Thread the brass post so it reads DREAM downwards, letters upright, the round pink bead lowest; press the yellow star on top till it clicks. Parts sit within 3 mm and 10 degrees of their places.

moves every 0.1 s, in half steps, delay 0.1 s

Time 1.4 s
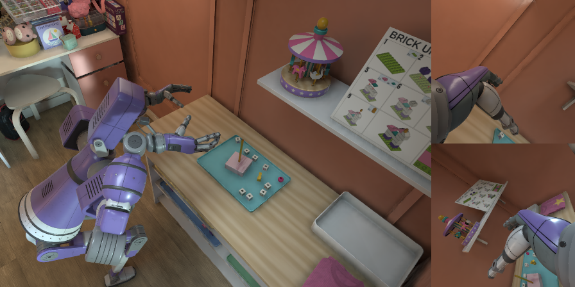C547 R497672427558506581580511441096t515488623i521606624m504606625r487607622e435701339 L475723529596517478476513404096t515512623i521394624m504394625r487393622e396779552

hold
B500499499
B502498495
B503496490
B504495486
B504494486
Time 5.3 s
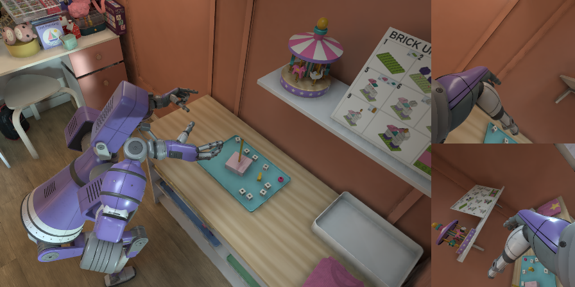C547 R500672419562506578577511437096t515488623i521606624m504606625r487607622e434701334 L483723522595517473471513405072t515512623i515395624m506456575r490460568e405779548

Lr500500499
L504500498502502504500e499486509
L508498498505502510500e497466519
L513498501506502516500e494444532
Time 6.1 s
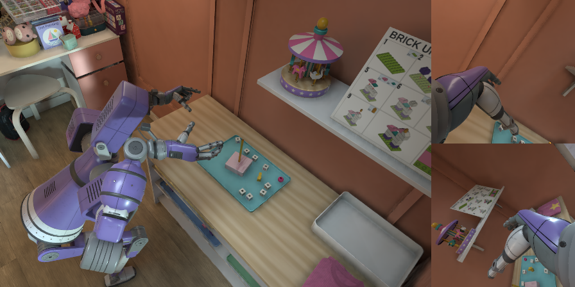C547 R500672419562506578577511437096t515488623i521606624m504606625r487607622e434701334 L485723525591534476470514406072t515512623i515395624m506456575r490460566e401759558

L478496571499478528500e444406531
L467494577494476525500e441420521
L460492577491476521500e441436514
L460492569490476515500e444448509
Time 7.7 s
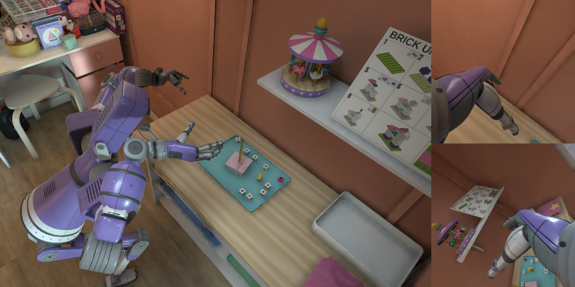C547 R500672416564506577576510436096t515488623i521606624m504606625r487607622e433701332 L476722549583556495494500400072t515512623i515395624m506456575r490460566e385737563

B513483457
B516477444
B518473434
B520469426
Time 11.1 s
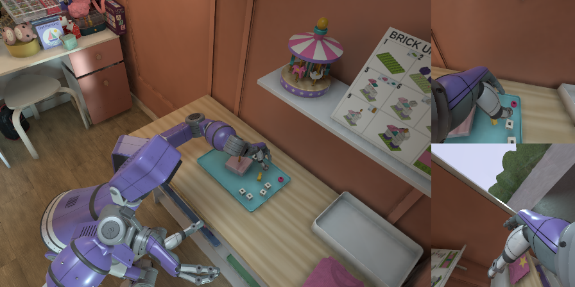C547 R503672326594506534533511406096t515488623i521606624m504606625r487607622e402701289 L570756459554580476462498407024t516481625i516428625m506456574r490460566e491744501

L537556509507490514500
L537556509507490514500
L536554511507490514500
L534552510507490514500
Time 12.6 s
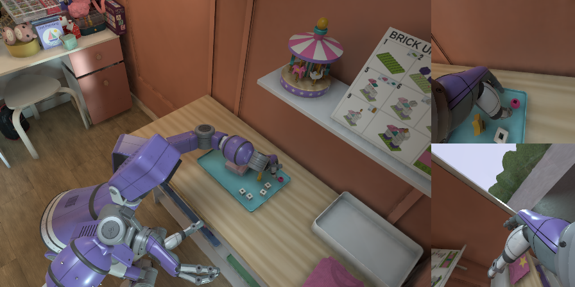C547 R503672326594506534533511406096t515488623i521606624m504606625r487607622e402701289 L583777463541591490475500403025t515481624i515425625m506456574r490460566e499748490

hold
hold
L511512498
L522524492
L527534491
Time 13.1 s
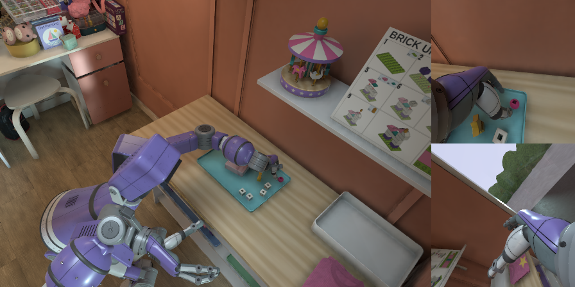C547 R503672326594506534533511406096t515488623i521606624m504606625r487607622e402701289 L585779463540591490475500403025t515481624i515425625m506456574r490460566e500749488

L527536491
L520534494
L512526496500500500500
L504514500
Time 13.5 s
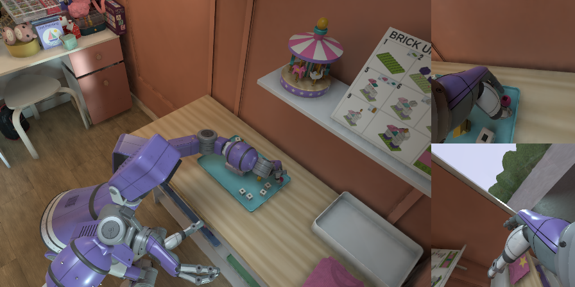C547 R503672326594506534533511406096t515488623i521606624m504606625r487607622e402701289 L590786462540591490475500403025t515481624i515425625m506456574r490460566e502752484

hold
L500500500
hold
Lt500496500i500503500
Lt500494500i500505500
Li500505500
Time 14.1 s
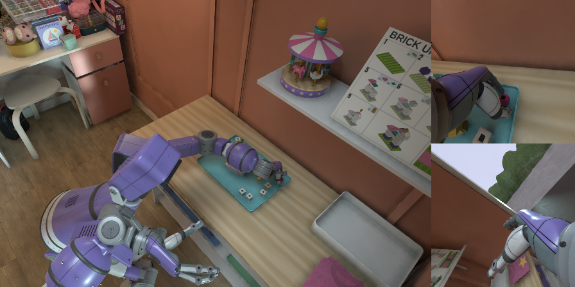C547 R503672326594506534533511406096t515488623i521606624m504606625r487607622e402701289 L590787462540591490475500403021t515478624i515428625m506456574r490460566e502752484

Lt500495500i500505500
Lt500496500i500505500
Lt500496500i500505500
Lt500496500i500505500
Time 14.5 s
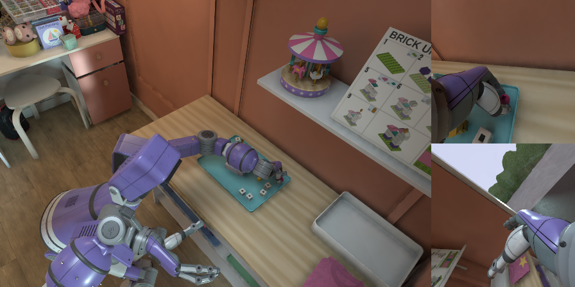C547 R503672326594506534533511406096t515488623i521606624m504606625r487607622e402701289 L590787462540591490475500403013t515473625i515433626m506456574r490460566e502752484

Lt500497499i500503499
Lt501490497i501510497m500500498r500500498
Lt501483494i502517494m500500497r500500497
L500496500t502481494i503519494m500500497r500500497
L496480502500502500500i503519494m500500497r500500497
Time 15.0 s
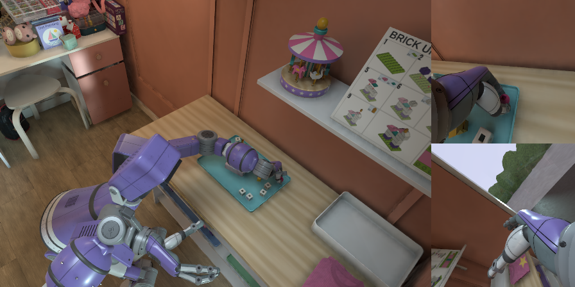C547 R503672326594506534533511406096t515488623i521606624m504606625r487607622e402701289 L590786462540591490475500403010t515471624i515435625m507456572r490460563e502752484

L491458503500506500500m500500497r500500497
L479436510500514500500m500500497r500500497
L466422516500524500500t501481494m500500497r500499497e473464554
L453418522500532500500
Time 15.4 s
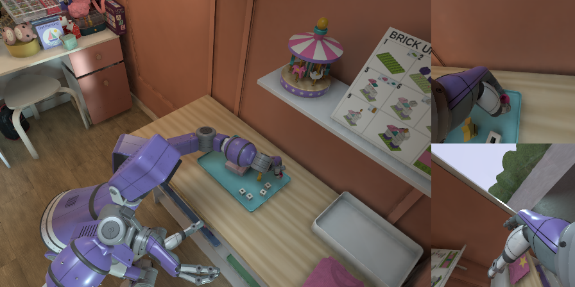C547 R503672326594506534533511406096t515488623i521606624m504606625r487607622e402701289 L586775463539591486466500406010t515471624i515435625m507456568r490459560e499748490

L446420525499536502500m500500497r500499497
L446422525499536502500
L446424525500536500500m500500497r500499498
L446426525500538500500
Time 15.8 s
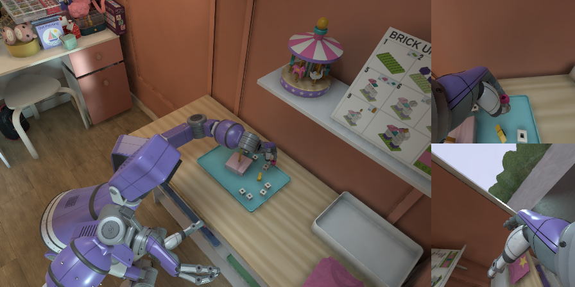C547 R503672326594506534533511406096t515488623i521606624m504606625r487607622e402701289 L574758468534591477443500418010t515471624i515435625m507456565r490458557e489742503

L445426526500538500500
L446430525499536502500m500499499r500499499e451472540
L445432526499538502500
L443442530499538502500
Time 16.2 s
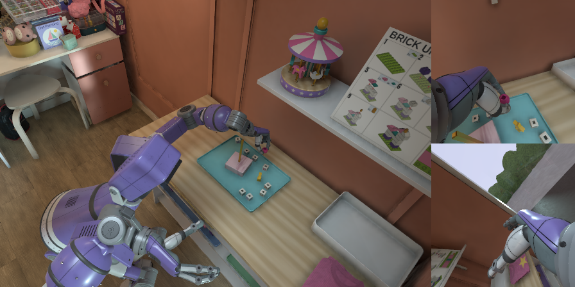C547 R503672326594506534533511406096t515488623i521606624m504606625r487607622e402701289 L562743473527591468423500436011t515471624i515435625m507455563r490457555e478737513

L443452533500536500500
L441462536500536500500
L438472541500538500500
L441486543499536502500
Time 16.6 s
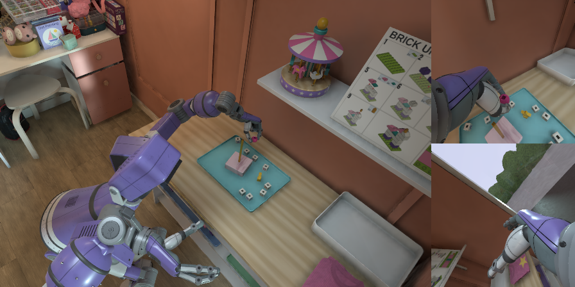C547 R503672326594506534533511406096t515488623i521606624m504606625r487607622e402701289 L550735480518591463409500458011t515471624i515435625m507455563r490457555e466736519

L448498540499532502500
L463510528500524500500
L474516519500516500500
L486514510
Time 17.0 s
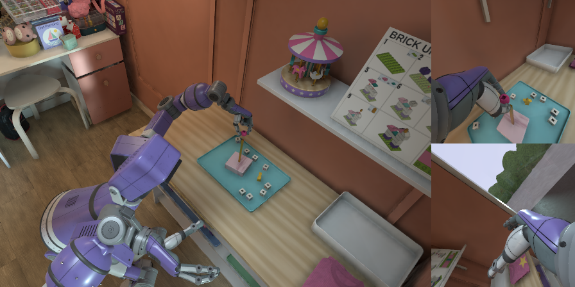C547 R503672326594506534533511406096t515488623i521606624m504606625r487607622e402701289 L541736486511591460403500475011t515471624i515435625m507455563r490457555e455737523

hold
hold
hold
hold
L505502484501506503500
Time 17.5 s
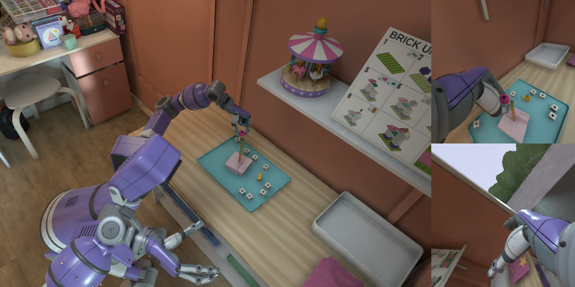C547 R503672326594506534533511406096t515488623i521606624m504606625r487607622e402701289 L540737487510591460403500476011t515471624i515435625m507455563r490457555e455737524

L508504472500510504500
L507506474500508504500
L503508488
L500512496
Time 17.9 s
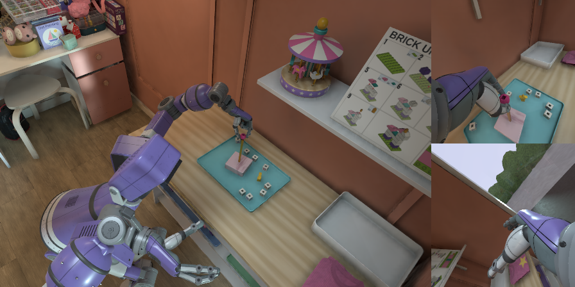C547 R503672326594506534533511406096t515488623i521606624m504606625r487607622e402701289 L541738482506591459402497481011t515471624i515435625m507455563r490457555e458737522

L500514500
L500516500
L500518500
L500514500
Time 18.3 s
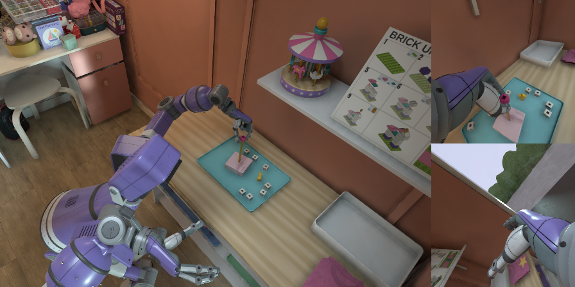C547 R503672326594506534533511406096t515488623i521606624m504606625r487607622e402701289 L541741482506591459402497481011t515471624i515435625m507455563r490457555e456738523

hold
hold
hold
L500520500
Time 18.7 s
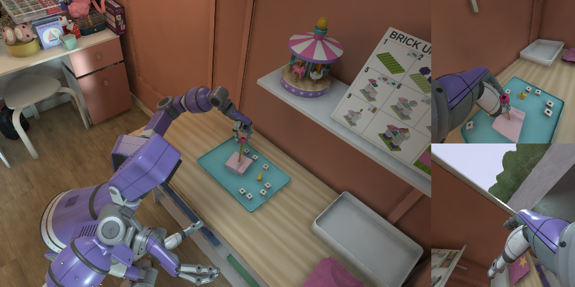C547 R503672326594506534533511406096t515488623i521606624m504606625r487607622e402701289 L541742482506591459402497481011t515471624i515435625m507455563r490457555e456738523

L500544500
L499570502
L500582500
L500592500
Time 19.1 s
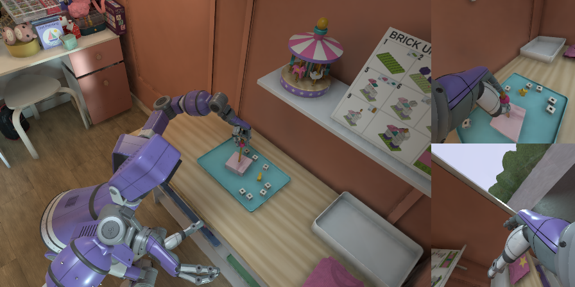C547 R503672326594506534533511406096t515488623i521606624m504606625r487607622e402701289 L541755482506591459402497481011t515471624i515435625m507455563r490457555e450739525

L500594500
L500586500
L500578500
L500558500
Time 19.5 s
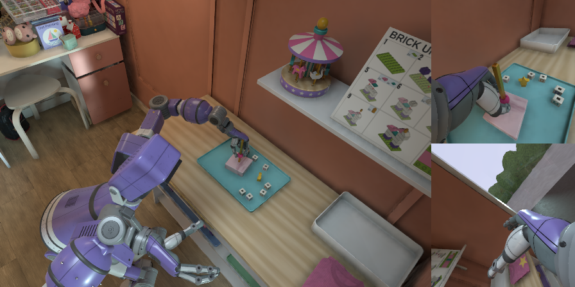C547 R503672326594506534533511406096t515488623i521606624m504606625r487607622e402701289 L541773482505591459402497481011t515471624i515435625m507455563r490457555e445739526

L500538500
L500518500
L499506502
hold
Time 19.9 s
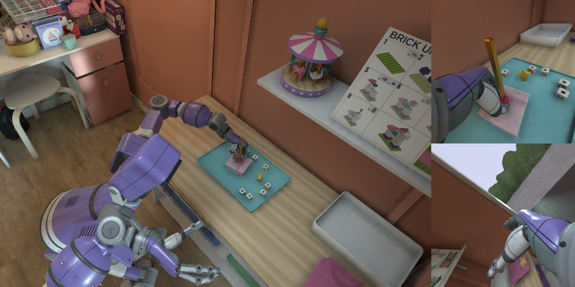C547 R503672326594506534533511406096t515488623i521606624m504606625r487607622e402701289 L541778482506591459402497481011t515471624i515435625m507455563r490457555e445739526

L500500500
Lt501486497i502514496
Lt501495499i501505499
Lt500501500i500499500
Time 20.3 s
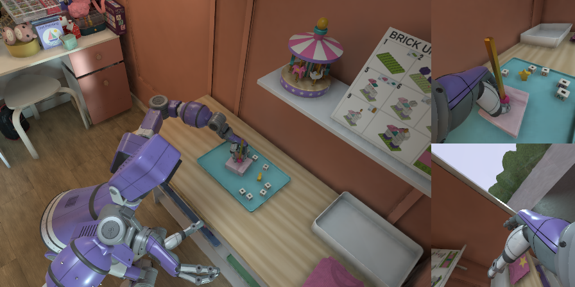C547 R503672326594506534533511406096t515488623i521606624m504606625r487607622e402701289 L541778482506591459402497481012t515472624i515435625m507455563r490457555e445739526

Li500499500
Lt500502500i500499500
Lt500502500i500498500
Lt500503500i500497500
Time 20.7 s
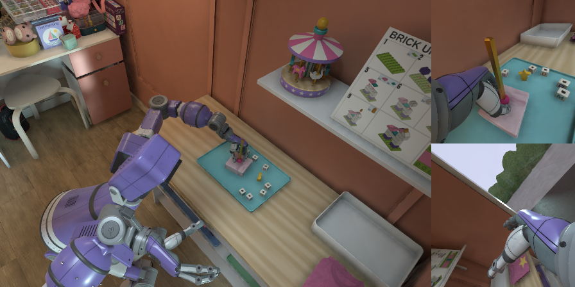C547 R503672326594506534533511406096t515488623i521606624m504606625r487607622e402701289 L541778482506591459402497481015t515474624i515432625m507455563r490457555e445739526

Lm500500501r500501501
Lt500502500m500501505r500501505
Li500499500m500500506r500502508
Lt500501500m500500506r500502507
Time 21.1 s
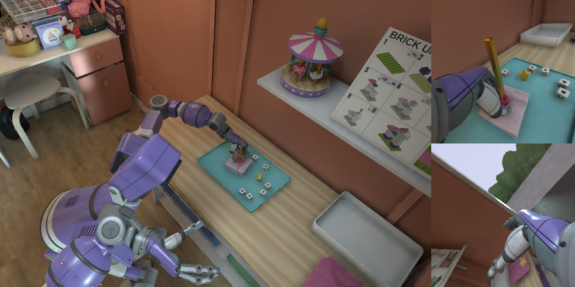C547 R503672326594506534533511406096t515488623i521606624m504606625r487607622e402701289 L541778482506591459402497481018t515476624i515430625m507456567r490458560e445739526

Lm499500506r500501505
L498500503m499500502
L491494518m500500502r500500502
L479486529501496498500m500500502e468494506
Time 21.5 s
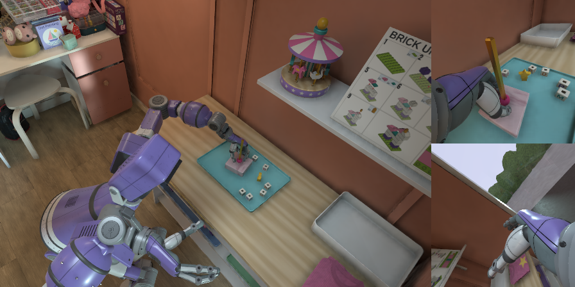C547 R503672326594506534533511406096t515488623i521606624m504606625r487607622e402701289 L541778483506591459402497481019t514477624i515429625m506456572r490460565e444739526

L451484528501484498500e440484504
L426486512500474500500e417480504
L423492479500468500500m500500501
L440498445501466498500
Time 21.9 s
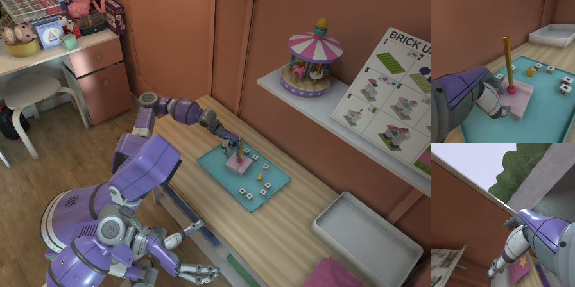C547 R503672326594506534533511406096t515488623i521606624m504606625r487607622e402701289 L528775486513591461406498465019t514477624i515429625m506456574r490460566e430735527

L479504418501470498500
L513504406498476499500
L537506402498480499500
L546504403500482500500
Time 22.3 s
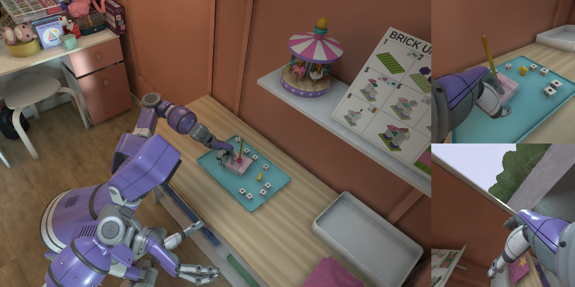C547 R503672326594506534533511406096t515488623i521606624m504606625r487607622e402701289 L529776468521591464414500449019t514477624i515429625m506456574r490460566e444739526

L547504409500484500500
L542504420500486500500
L531504437500490500500
L522502455500494500500
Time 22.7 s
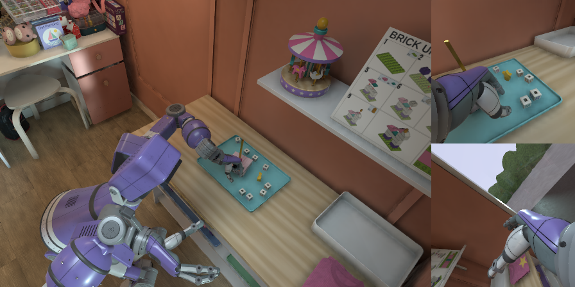C547 R503672326594506534533511406096t515488623i521606624m504606625r487607622e402701289 L537776451524591467420500440019t514477624i515429625m506456574r490460566e470747517

L511500479
hold
L500500500
Le499492502
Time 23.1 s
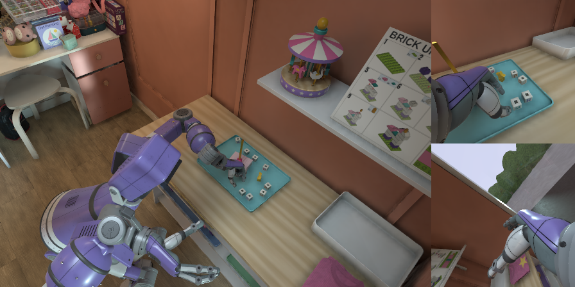C547 R503672326594506534533511406096t515488623i521606624m504606625r487607622e402701289 L539776448525591467420500439019t514477624i515429625m506456574r490460566e473748515

hold
hold
L505512492
L514524483
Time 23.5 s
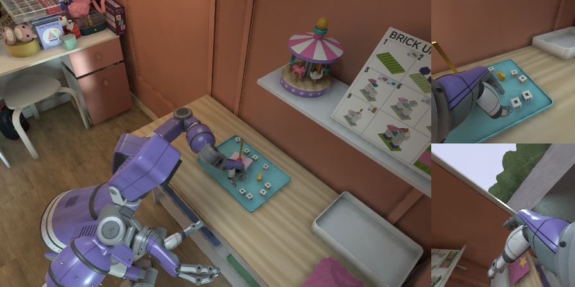C547 R503672326594506534533511406096t515488623i521606624m504606625r487607622e402701289 L539777448525591467420500439019t514477624i515429625m506456574r490460566e474748515

L518534476
L518538476
L513534484
L508524491
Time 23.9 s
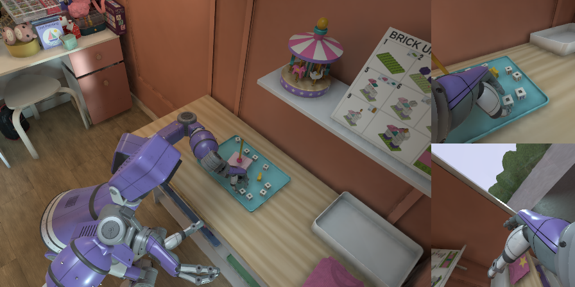C547 R503672326594506534533511406096t515488623i521606624m504606625r487607622e402701289 L543784443525591467420500439019t514477624i515429625m506456574r490460566e478752512

L503514495
hold
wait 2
Lt501496500i500505500
hold
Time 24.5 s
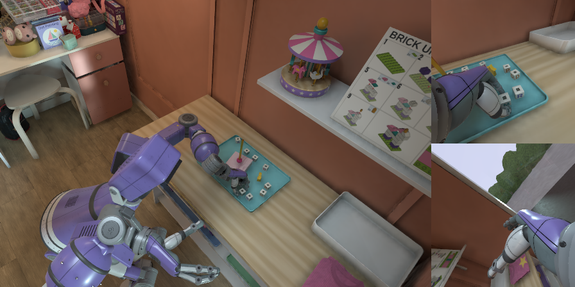C547 R503672326594506534533511406096t515488623i521606624m504606625r487607622e402701289 L543786443525591467420500440019t514477624i515429625m506456574r490460566e479753511

Lt500496500i500505500
Lt500497500i500506500
Lt500497500
Lt500500501i500501500
